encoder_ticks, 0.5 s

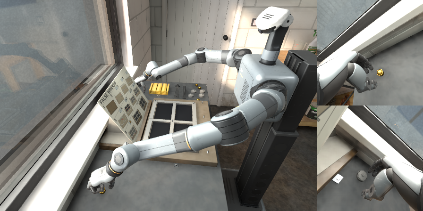R joints 63 57 -74 72 62 -41 41, 751 -317 16, 2 1 -100, 100 -1 2, 54, tips 16 11 123, 27 82 124, 6 82 125, -13 40 67. L joints 80 69 -109 69 80 -27 49, 720 474 26, 2 0 -100, -97 -26 -2, 33, tips 17 -22 123, 26 -72 125, 6 -71 125, -13 -40 67. Torso joints 671. Base. Camera 436 861 718, 12 -81 -57, -99 -13 -1
2765,2699,1208,2862,2753,1578,2514,54,16,11,123,27,82,124,6,82,125,-13,40,67,2963,2831,804,2838,2958,1743,2608,33,17,-22,123,26,-72,125,6,-71,125,-13,-40,67,671,0,0,2048

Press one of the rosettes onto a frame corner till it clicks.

2785,2599,1234,2690,2966,1619,2140,54,16,11,123,27,82,124,6,82,125,-13,40,66,2963,2831,803,2839,2958,1743,2609,33,17,-22,123,25,-71,125,6,-72,125,-13,-40,67,671,0,0,2048
